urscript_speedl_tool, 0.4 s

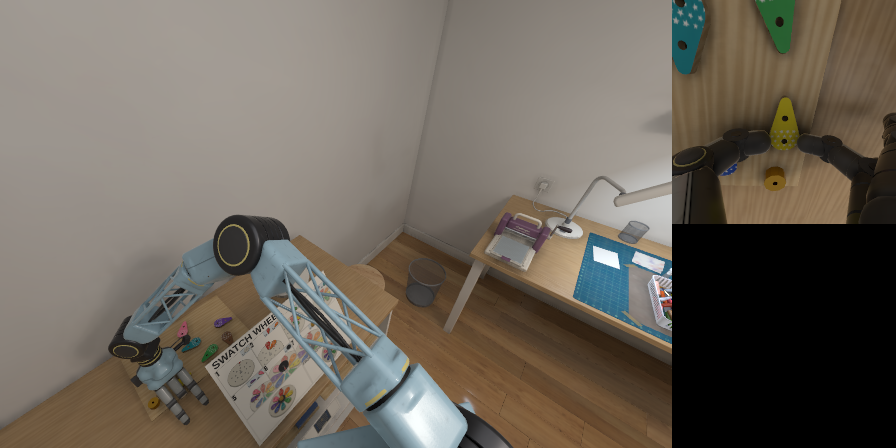R -508 943 347, 6 100 -6, 80 -8 -60, 28, tips 0 -27 157, 30 119 162, 0 25 159, -30 120 161. Base. Camera 1757, 0 63 78, 100 0 0

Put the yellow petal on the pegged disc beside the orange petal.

speedl(in_tool([0.027, 0.005, -0.072, 0.00, -0.01, 0.15]), a=5)
rq_move(233)
set_thumb([0.000, 0.010, -0.003])
set_index([0.000, -0.028, 0.018])
set_middle([0.000, -0.011, -0.002])
set_ring([0.000, -0.025, 0.016])
set_base([0.000, 0.000, 0.000])
